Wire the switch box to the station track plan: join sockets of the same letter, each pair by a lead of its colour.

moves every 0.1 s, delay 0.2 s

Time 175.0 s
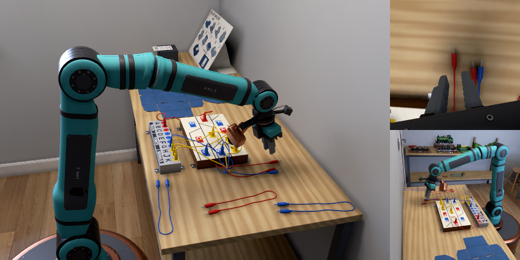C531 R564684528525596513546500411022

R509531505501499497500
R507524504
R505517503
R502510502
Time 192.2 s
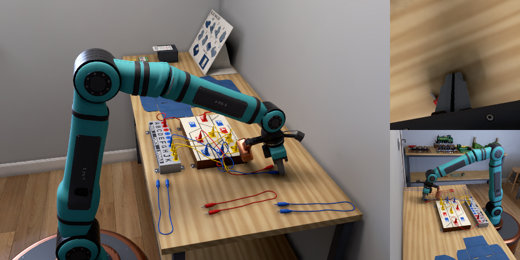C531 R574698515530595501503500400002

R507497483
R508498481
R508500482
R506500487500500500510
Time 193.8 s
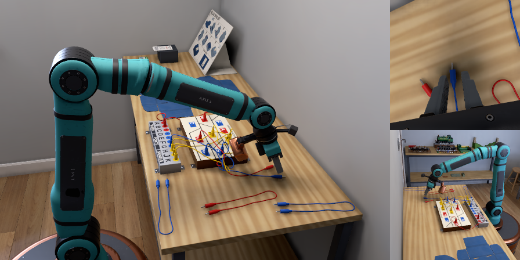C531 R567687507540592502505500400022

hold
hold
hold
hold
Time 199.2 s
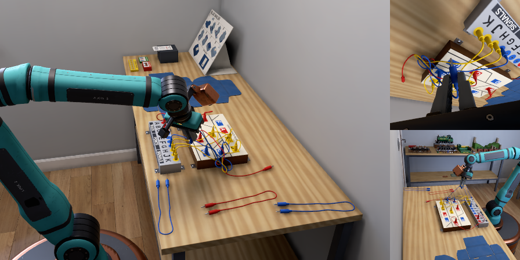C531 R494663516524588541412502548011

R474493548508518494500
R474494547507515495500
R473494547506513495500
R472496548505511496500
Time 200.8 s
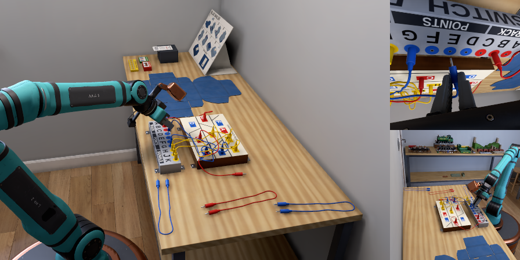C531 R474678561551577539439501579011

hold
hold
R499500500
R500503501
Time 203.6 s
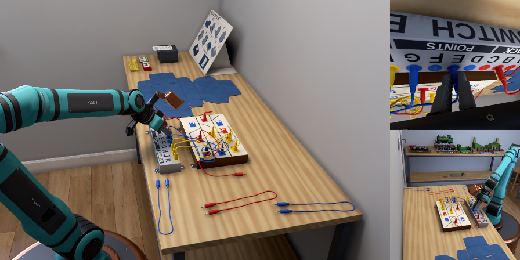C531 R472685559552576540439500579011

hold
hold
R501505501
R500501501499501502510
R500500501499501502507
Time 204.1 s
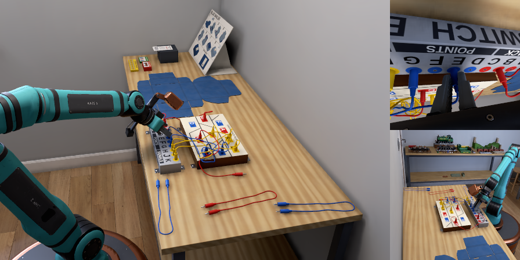C531 R472685559552575540439500579011

hold
R499496499
R499496499
R496492496
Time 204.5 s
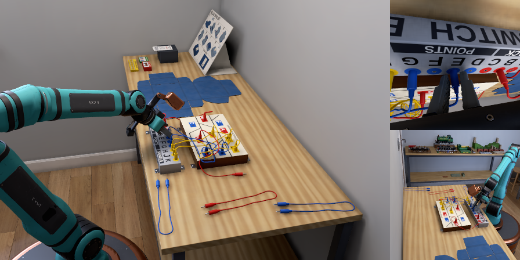C531 R472686559551576539439500580018

R492486493
R486477489
R483469486500499500500
R481461479499497500500
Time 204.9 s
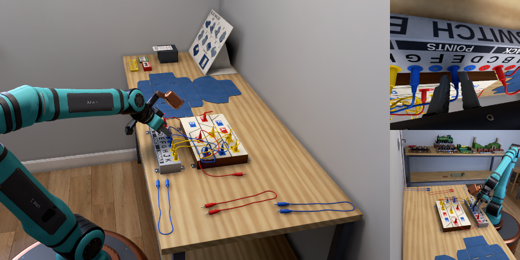C531 R471684559551577539439500580018

R482459474498494501504
R488465472496488503500
R496475473494482505500
R502484475493477507500
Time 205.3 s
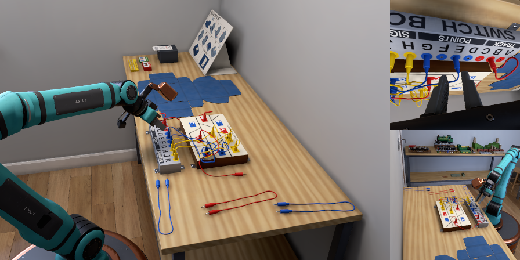C531 R466674553550577540438500578022

R507489477492472507500
R510491478491469507500
R514494478489465506500
R518496477487462506500
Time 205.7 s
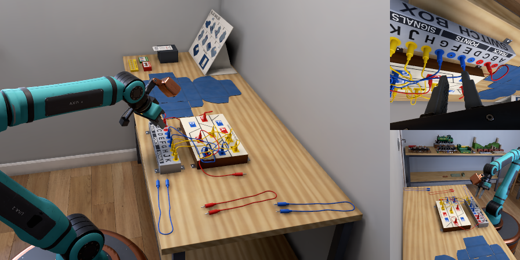C531 R466668544533584544420501560022

R522498476485460505500
R524499476484459504500
R527500476483458502500
R528501476483458500500
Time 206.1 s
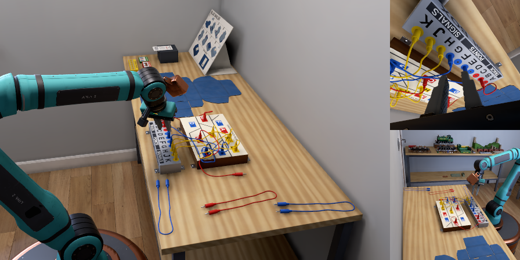C531 R471666537511591541403501524022

R530502477483458498500
R531503477483458497500
R532504478484459495500
R533505479484459493500
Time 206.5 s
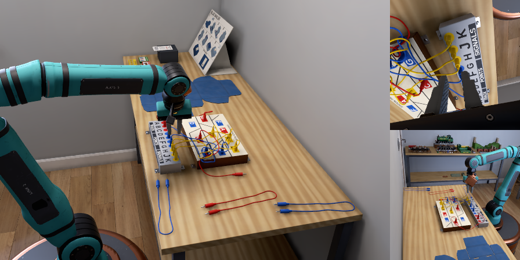C531 R479666530497596528401501485022

R535505479485459491500
R536505480486459490500
R537506481488459489500
R538507482489459488500
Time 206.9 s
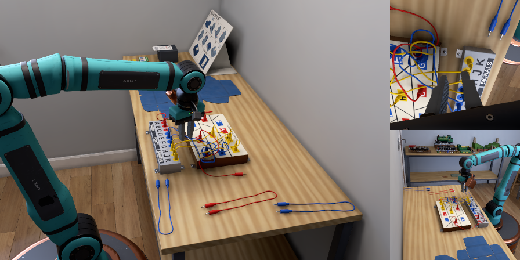C531 R490668523496600507420501440022

R540508483491459486500
R541509483492459485500
R543511484494460484500
R544512486495460484500
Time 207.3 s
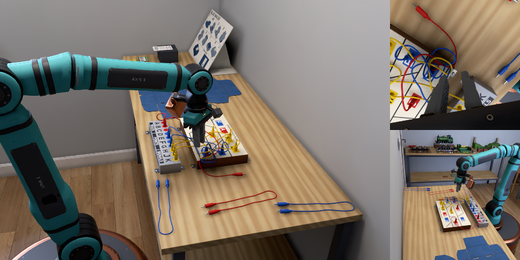C531 R502671517508600497454501411022

R544514488497463485500
R543516489498468486500
R538517492500475489500
R532517495500483492500
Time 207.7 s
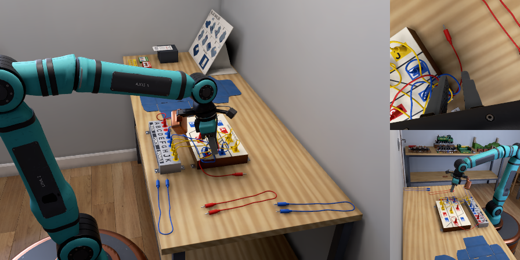C531 R514674513523597498489500401022

R523514497500490495500
R514510499
R506505499500498499500
hold
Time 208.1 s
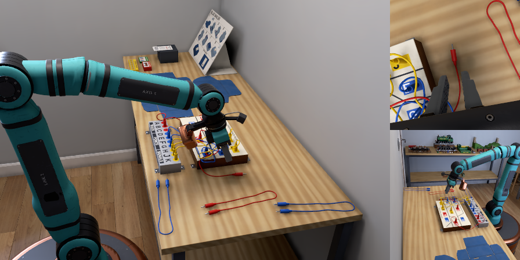C531 R526680511532595504513500401022

hold
hold
R500501500
R502508500
R506516501
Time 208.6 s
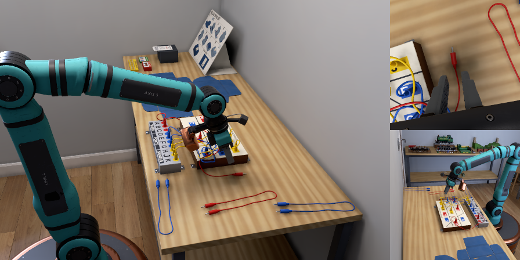C531 R527681511533594504514500401022

R509526502
R512532503501501500500
R512534502
R511532502
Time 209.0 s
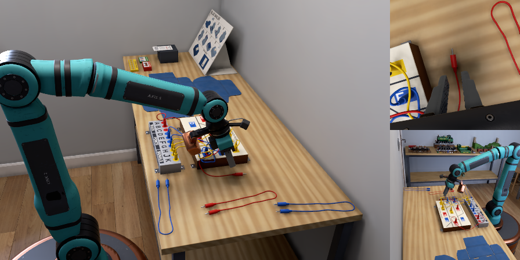C531 R529687511532595504514500401022

R508526501
R506518501
hold
R501505500
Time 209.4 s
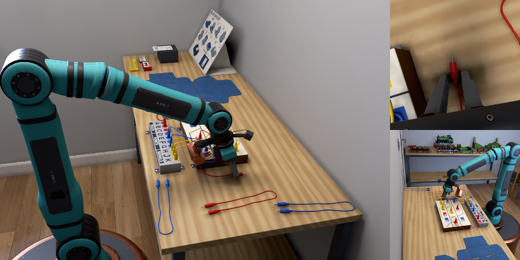C531 R532697512532594505513500401022

hold
R499500500500500500478
hold
hold
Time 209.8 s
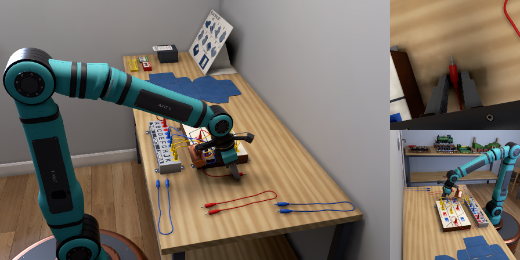C531 R533698512532594505513500401022

hold
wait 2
R499493500
R498485501
R495471501500500499500
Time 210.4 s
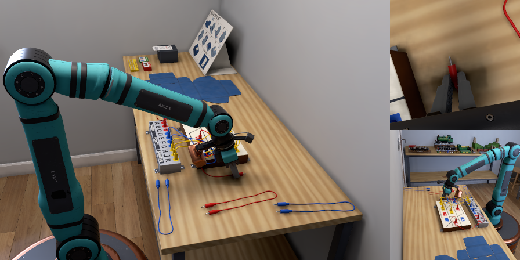C531 R533698512532595505513500401011

R490459503500501500500
R484448504500507501500
R477442505500515504500
R474443505500525506500
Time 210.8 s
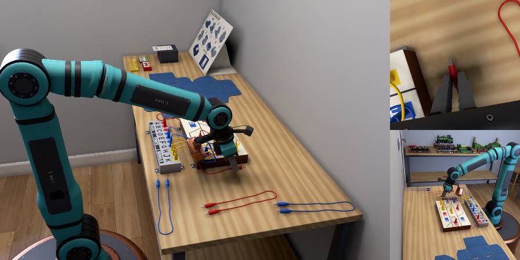C531 R531690512532594504513500401011

R473448505500533509500
R475455505501539510500
R477460506502541511500
R480463506504542510500
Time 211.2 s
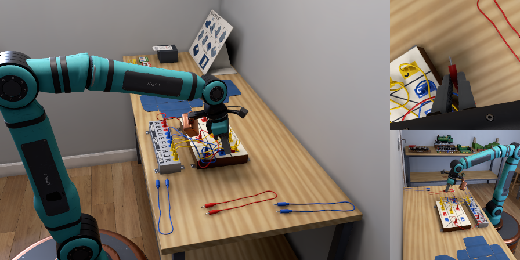C531 R524673514526596497487501401011

R481465507505543510500
R482467508506543510500
R483468509507543509500
R483468510508543508500
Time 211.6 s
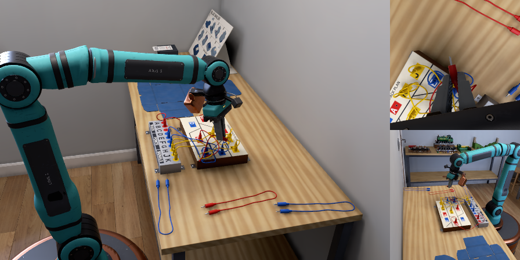C531 R518662516513599492445501417011

R484468511509543507500
R483467512510543506500
R484466514511542505500
R483464516511541503500
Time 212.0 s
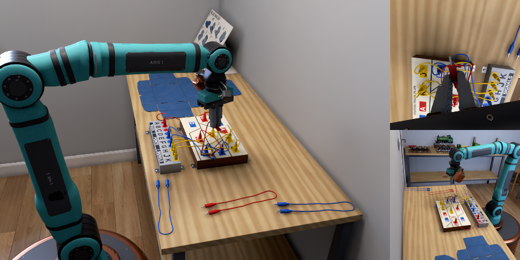C531 R514654519503600496416501445011

R483463518511540502500
R482462520509535501500
R483463521508529501500
R485467519506521500500
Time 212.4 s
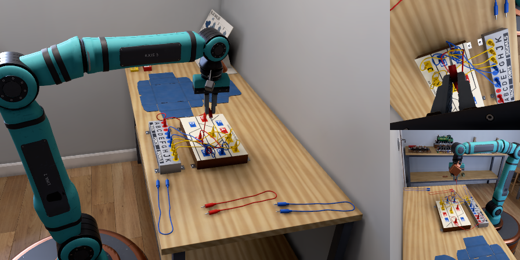C531 R508642525500600509400501492011

R488472516504514500500
R491480510
R494488506
R497493503
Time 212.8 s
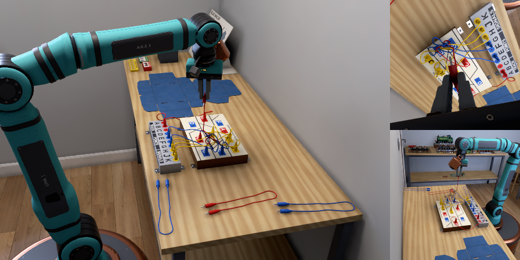C531 R504633530503599514401501514011

hold
hold
hold
R496500503
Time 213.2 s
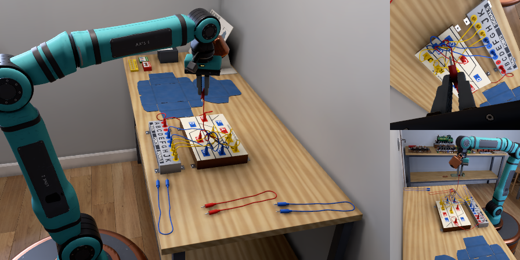C531 R503630532503599515401500517011

R492501508
R485503517501502500500
R480505525503504500500
R473507533505510499500
R469509538508516498500
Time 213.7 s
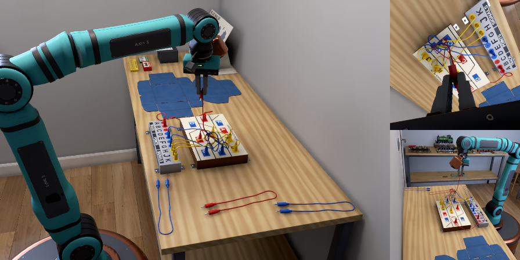C531 R502630534503599515401500517011

R466512540511522497500
R465514540513526496500
R466516539514529494500
R467517537514532493500
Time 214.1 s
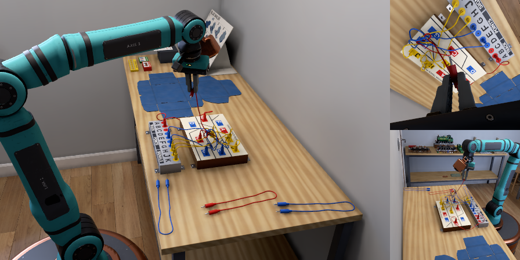C531 R494633545507598520405501531011

R468519535514533491500
R469520533513534490500
R470521533513534489500
R470523533512533488500
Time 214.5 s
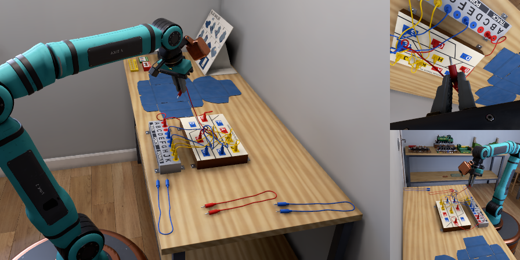C531 R484639557522593528420501560011

R471526533510532488500
R471529533509530487500
R475536531507527488500
R480543527506524489500
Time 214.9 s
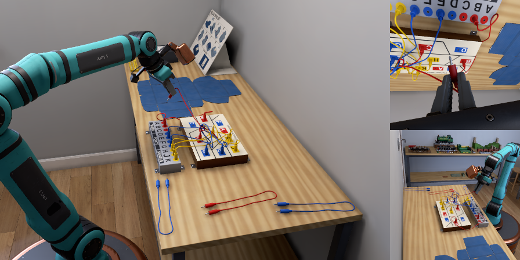C531 R475646567544586527447501584011

R488549517504518492500
R497552508503512495500
R504550500
R508544495
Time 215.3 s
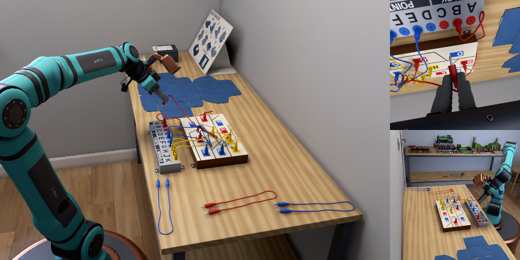C531 R469659576560578517471501596011

R508536494
R507527494500501500500
R505518495
hold
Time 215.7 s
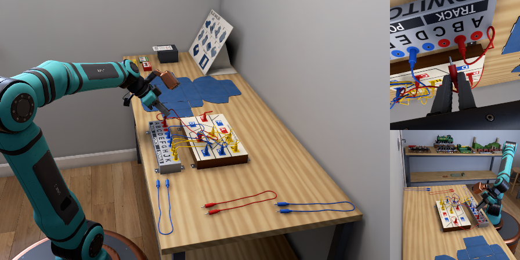C531 R471674576562577515476500597011

R501504498
R500501499
hold
hold
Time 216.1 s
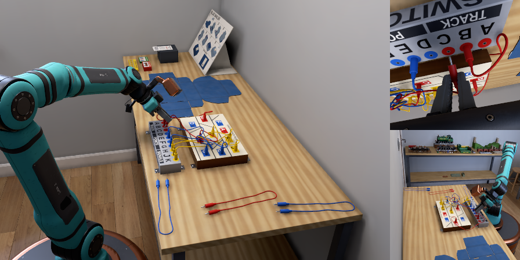C531 R472678575562577515477500597011

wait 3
R500499499
hold
hold
R500504498
R501508498
R503509498
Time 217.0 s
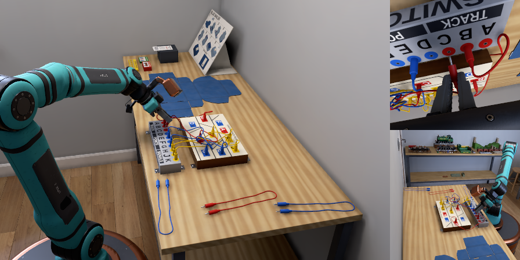C531 R472679575562577515477500597011

R504508499
R504506499
R502504500
R500503500
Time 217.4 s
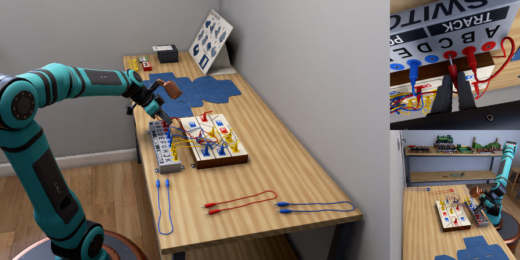C531 R473681574562577515477500597011

R499504499
R496503498
R494502497
R492501497
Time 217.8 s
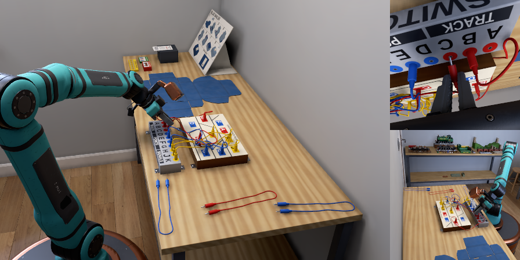C531 R474682575562577515477500597011

R491501496
R491502496
R491503496
R492503497
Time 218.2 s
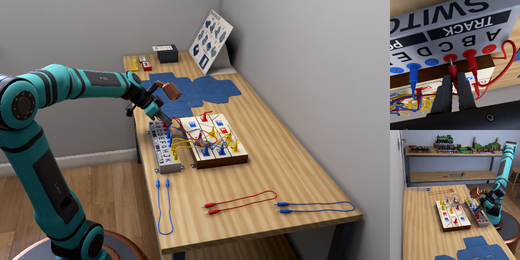C531 R473682574563576516477499597011

R492503497
R495503497499500500500
R497503498
R498505499
